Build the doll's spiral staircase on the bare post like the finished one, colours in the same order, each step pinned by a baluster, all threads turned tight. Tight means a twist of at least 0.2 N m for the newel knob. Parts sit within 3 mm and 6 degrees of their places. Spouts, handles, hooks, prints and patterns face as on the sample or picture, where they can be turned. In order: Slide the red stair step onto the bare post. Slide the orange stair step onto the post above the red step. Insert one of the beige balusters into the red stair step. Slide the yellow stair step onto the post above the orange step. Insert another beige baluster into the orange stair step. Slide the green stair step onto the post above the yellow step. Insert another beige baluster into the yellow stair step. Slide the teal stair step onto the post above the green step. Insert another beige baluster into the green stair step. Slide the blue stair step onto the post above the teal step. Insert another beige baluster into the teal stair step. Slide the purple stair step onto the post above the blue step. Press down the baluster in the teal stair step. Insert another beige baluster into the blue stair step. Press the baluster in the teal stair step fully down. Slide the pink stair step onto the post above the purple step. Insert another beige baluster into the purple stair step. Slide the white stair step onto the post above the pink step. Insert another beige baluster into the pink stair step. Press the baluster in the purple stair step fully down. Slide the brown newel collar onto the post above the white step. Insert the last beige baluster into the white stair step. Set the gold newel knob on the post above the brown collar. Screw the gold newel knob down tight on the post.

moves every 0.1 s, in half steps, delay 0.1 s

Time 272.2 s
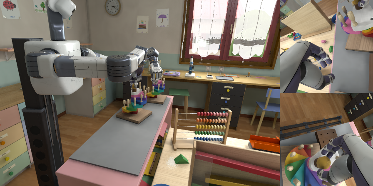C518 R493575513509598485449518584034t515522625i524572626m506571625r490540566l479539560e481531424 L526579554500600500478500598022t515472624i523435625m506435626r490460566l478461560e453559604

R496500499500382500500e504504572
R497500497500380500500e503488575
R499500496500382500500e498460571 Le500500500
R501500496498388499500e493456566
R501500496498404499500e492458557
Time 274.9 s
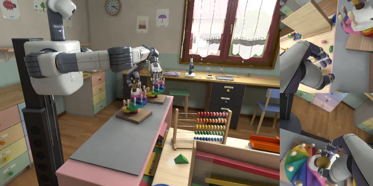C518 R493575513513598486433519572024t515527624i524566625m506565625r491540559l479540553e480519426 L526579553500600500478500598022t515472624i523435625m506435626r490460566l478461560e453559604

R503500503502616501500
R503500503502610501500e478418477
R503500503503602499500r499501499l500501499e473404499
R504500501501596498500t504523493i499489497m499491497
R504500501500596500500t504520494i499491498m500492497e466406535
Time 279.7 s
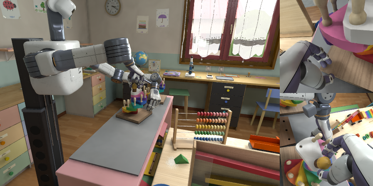C518 R493575513484599495594517529035t514522624i524571625m506571626r490540566l479539559e479514424 L516617523467594491478502597022t515472624i523435625m506436625r490460566l478461560e457577586

hold
Lm499498502
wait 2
Rt501505500i500496501m500494500 L501508503
R503502499500502500500
Rt500502500i500496500m500494500 Lm500497502
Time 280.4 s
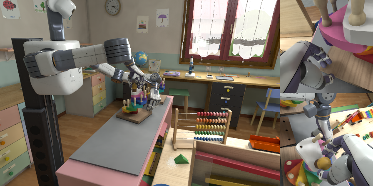C518 R493575513484599495594517529031t515523624i524570626m506569626r490540566l479539559e480514425 L516617523467594491478501598022t515472624i523435625m506436625r490460566l478461560e457577586

Rt500499500i500494500m500494500
R504500501i500494500m500499500
R502500501500502500500i500494500m500500499
Rt500503500i500498500m500497499
R502502501500502500500t501514497i499495498m500492497r500500499l500500499 Lm500496502
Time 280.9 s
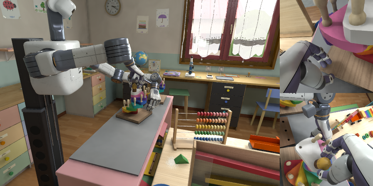C518 R493575513484599495595517527028t515522625i524564626m506566626r490540566l479539559e480514425 L516617523467594491478502598022t515472624i523435625m506436625r490460566l478461560e457577586

R502502501499504502500t502520495i498491497m500489497r500500497l501500497
R502502501499510502500t502522494i498489496m500489496
R502500501500526500500t502523493m499489495r500500497
R501500498500544500500r500500497l500500498
R501500498500564500500t503524493i498489496m499487495l500500498e499488538
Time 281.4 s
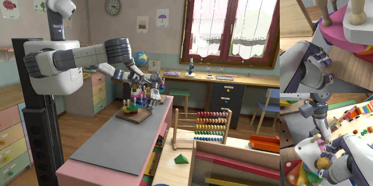C518 R493575513483599497597517515024t513525624i524562625m506564625r490540563l479539556e480514428 L516617523467594491478501597022t515472624i523435625m506435625r490460566l478461560e457577586

R501500496500578500500t506526492i498488496m499485494r500500497l500500498
R501500496500574500500t508528490i497487495m500484493r500500497l500501498
R501500498499560502500t511530490i497486495m500483493l500501498
R501500498499538502500t513529490r500501498l500501498
R500500500499520502500r499501498l500501498 Lm499496502
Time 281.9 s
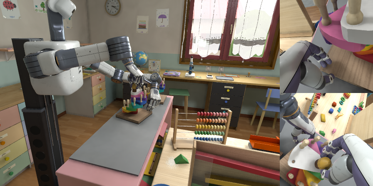C518 R494575513485599507590517460021t507526623i525561625m507564625r491540558l479540553e479513437 L516617523467594491478502597022t515472624i523435625m507435625r490460566l478461560e457577586

R500500500t516530489m498482492
hold
Rt517530489r500502499
hold
Lm500495502
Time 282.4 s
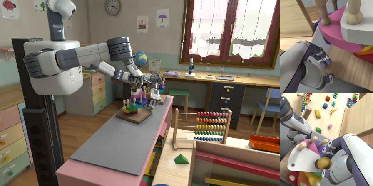C518 R493575513485599508588517456021t508527624i525561625m506564625r490542556l478541551e479514437 L516617523467594491478501598022t515472624i523435625m506435625r490460566l478461560e457577586

Rt509516497i498493498m500491497r499500500
Rt499500500i500499500m500499500r500499500
Rt499498500i500502500m500502500
Rt500496500i500504500m500504500
R500502500500502500500t503494500i500509500m500507500r500499502l500499501
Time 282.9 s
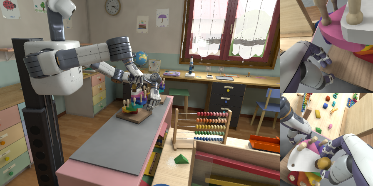C518 R493575513485599508588517456027t508524624i525564625m506567626r490542556l478541551e479514438 L516617523467594491478501597022t515472624i523435625m506435625r490460566l478461560e457577586

Rt505495500i500510500m500507499r500497503l501497503
Rt505499500i499507500m500504499r500499506l501498505 Lm499495503
Ri499502500m500501500
Rt503502500m500499500r500500503
Ri499499500r500500502l500500502
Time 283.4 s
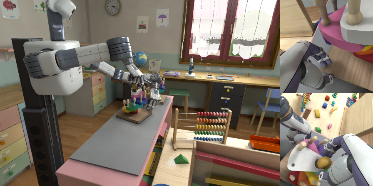C518 R493575513485599508588517455036t514521624i524572625m506572625r490540563l479539557e479514438 L516617523467594491478501597022t515472624i523435625m506435625r490460566l478461560e457577586

Rr500500502
Rr500500502l500500502 Lm500495502
Rr500500502
Rr500500502l500500502
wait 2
R502496501
R503488499
R501474496e496478494
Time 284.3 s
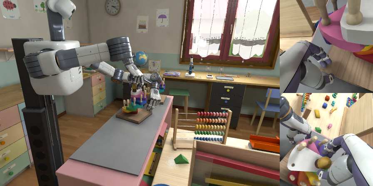C518 R493575513485599508588517455036t515521624i524572625m506572625r490540566l478539560e479513438 L516617523467594491478501597022t515472624i523435625m506435625r490460566l478461560e457577586

R500466489
R496470471504502501500
R494484451508504503500
R499508432512504502500
R507530422516506504500
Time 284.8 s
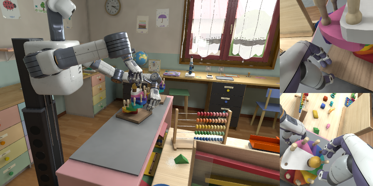C518 R492568506485598512587519454036t515521624i524572625m506572625r490540566l478539560e479511426 L516617523467594491478502597022t515472624i523435625m506435625r490460566l478461560e457577586

R525550424518506504500 Lm500495502
R545566433519506507500
R566582452520508505500e490562428
R574594465521510506500e490564450
R561592479518506504500e493560468
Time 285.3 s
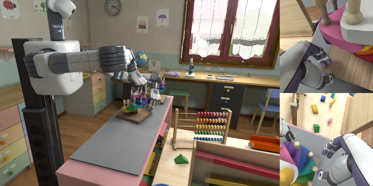C518 R502584490482594529583530453036t515521624i524572625m506572625r490540566l478539560e477524405 L516617523467594491478501597022t515472624i523435625m506435625r490460566l478461560e457577586

R540582489512504502500e497552484
R511554504
R492528516
R482512519
R486506514 Lm500495503
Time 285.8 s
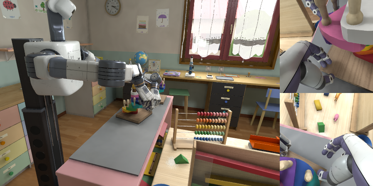C518 R507598490481591536581535454036t515521624i524572625m506572625r490540566l478539560e477532405 L516617523467594491478501597022t515472624i523435625m506435625r490460566l478461560e457577586

R493504508
R498504506
hold
hold
hold
